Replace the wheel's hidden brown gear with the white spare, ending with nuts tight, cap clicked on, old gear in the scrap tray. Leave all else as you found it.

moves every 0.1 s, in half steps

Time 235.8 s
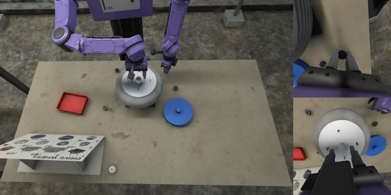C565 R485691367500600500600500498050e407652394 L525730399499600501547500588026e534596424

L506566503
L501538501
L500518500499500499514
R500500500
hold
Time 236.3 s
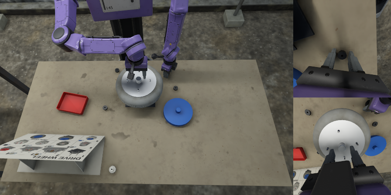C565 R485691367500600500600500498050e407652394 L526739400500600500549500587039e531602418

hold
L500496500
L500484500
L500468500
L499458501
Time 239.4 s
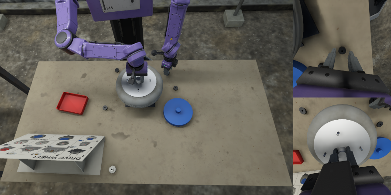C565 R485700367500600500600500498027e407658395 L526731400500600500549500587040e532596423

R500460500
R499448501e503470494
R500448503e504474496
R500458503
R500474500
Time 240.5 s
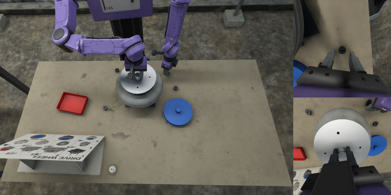C565 R484691367500600500600500498027e407653394 L526730400500600500548500587061e533596424

R433498523 L494422497500502500500e534448558
R408498533 L490392496500504500500e541436580
R385500541 L481372491500506500500
R373502545e371510521 L472366483500510500500
R366502547e370508531 L449376467501518501500
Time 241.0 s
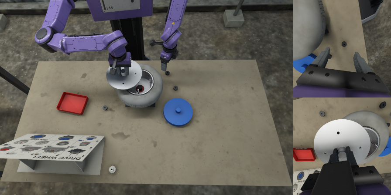C565 R464692374501600499600499498027e387654395 L523708398500600499552500586076e539584439

R365506545e371510542 L427394450501528501500
R366516544e371512553 L409420437501534501500
R368530542e373518566 L403442434500536500500
R372544544e384524575 L416462443500530500500
R376556542 L435476458500522500500
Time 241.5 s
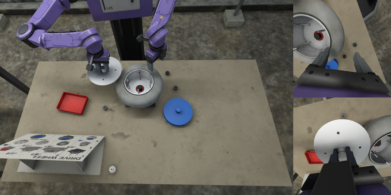C565 R438697382501600499600499498027e361658406 L506694386500600500569500572076e537582441

R380566543 L462488477500514500500
R385570541
R386574540
R387574538
R387574538
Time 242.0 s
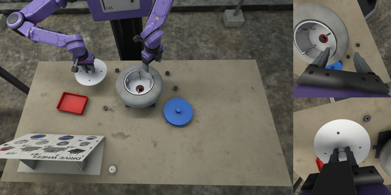C565 R414712390500600500600500498027e341660426 L503693384500600500572500569076e535583438

R386574540 L500500500
R387572538
R393574538
R414576530
R437578522
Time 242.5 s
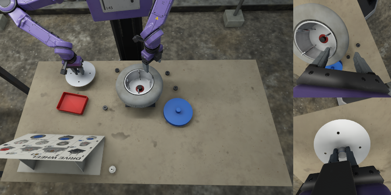C565 R394728397500600500600500498027e330650446 L502693384500600500572500569076e535583438

R465570512
R482554505
R494532503
R499516501500500500523
hold
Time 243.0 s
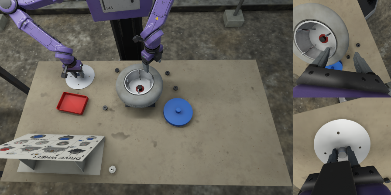C565 R390737398500600500600500498048e330651448 L502693384500600500572500569076e535583438

hold
hold
R500498500
R500490500
R500478500
R501462501
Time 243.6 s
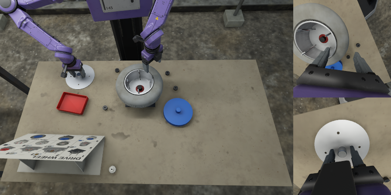C565 R390736398500600500600500498050e330650448 L503693384500600500572500569076e535583438

R500452500
R500454500
R500464500
R500478500
hold
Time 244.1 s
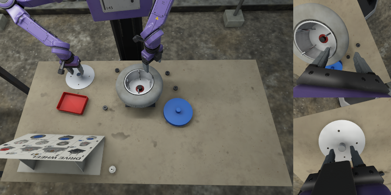C565 R390728398500600500600500498050e329647450 L503693384500600500572500569076e535583438

hold
hold
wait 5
R508490497500504500496 L500514500
R518476495500508500500 L500530500
R535454488500516500500 L500558500
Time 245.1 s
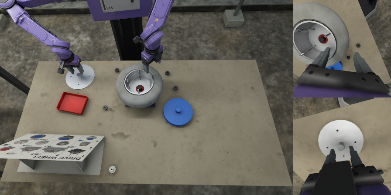C565 R392725398500600500600500495046e329647449 L502696384500600500572500569076e535584437

R547434483500522500500e510522471 L500582500
R557416479500528500500 L500596500
R565408478500532500500 L499596499
R570402477500536500500 L499576499
R571400475500536500500 L500554500
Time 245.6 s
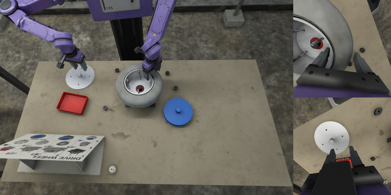C565 R402710394500600500597500477046e332652441 L502712383500600500572500569076e530591428

R567404477501534501500 L500530500
R560414478501530501500 L501514501499500501460
R547432483501522501500 L501504501500500500460
R532452488500522500500 L501502501500500500460
R518474495500552500500e512492478 L500502500500500500460
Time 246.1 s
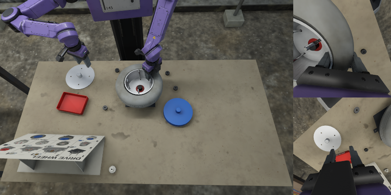C565 R414694390500600500590500457046e340653426 L502716383500600500572500569056e528593426

R510488498500590500500e504490490 L500502500499500501460
R504496498500620500500e503486494 L500502500499500501460
R501498499500632500500 L500500500
R500500500500636500500 L500494500497500503500
R500500500500638500500e494486503 L499484499495500506500
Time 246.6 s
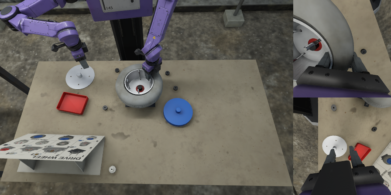C565 R415693390500600500529500404046e340650425 L502716384500600500572500569056e528593426

R501500501500638500500 L499470499
R500498503500638500500 L499452499493500507500e533476529
R500498503500638500500 L499428499
R500498506500632500500 L499408499
R502498504500596500500 L499394499
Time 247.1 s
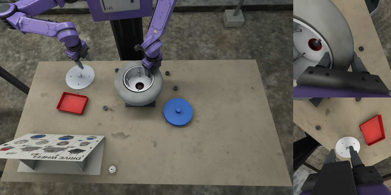C565 R415693389500600500439500421046e339647425 L502706384500600500572500569056e531589430

R500498503500554500500 L499388499
L499390499
L499398499e534468561
L499418499e532476548
Re500506500 L499438499
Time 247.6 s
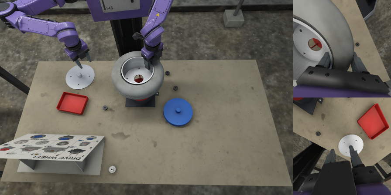C565 R415693389500600501428500431046e339645425 L503688384500600500572500569056e536582441

L497460497
hold
hold
hold
hold
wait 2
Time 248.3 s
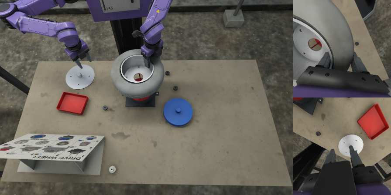C565 R415693389500600501428500431046e339646425 L502685383500600500572500569056e537581443

hold
R499498504
hold
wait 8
R515500498 L510484498
R535500491 L525478493
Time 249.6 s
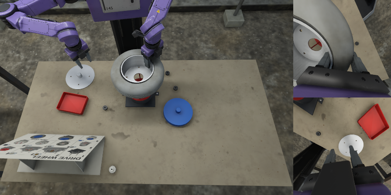C565 R416693389500600501428500431046e340646425 L503685383500600500572500569056e537581443

R567500482 L552478487
R595498472e572510417 L578482482
R617498466e594508404 L602490479
R630498461e607508405 L621492480
R634500459e617502412 L627496485
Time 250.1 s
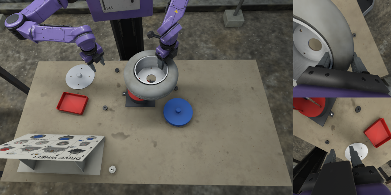C565 R436693383499600501428500431046e354647409 L521683379499600500572500569056e546582445

R637498459e621500423 L630494490
R637498459e627500434 L630496496
R637498459e630500445 L629502503
R637498459e634502456 L625518508
R635498460e634502467 L620534514
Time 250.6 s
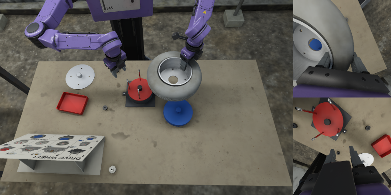C565 R461693375499600501428500431046e380647396 L545685379499600500572501569056e560587450

R630498461e629500479 L613550518
R618498464e620500489 L607560521
R593498471e598498496 L603564526
R567498480e572500500 L601566532
R536498490 L600566536
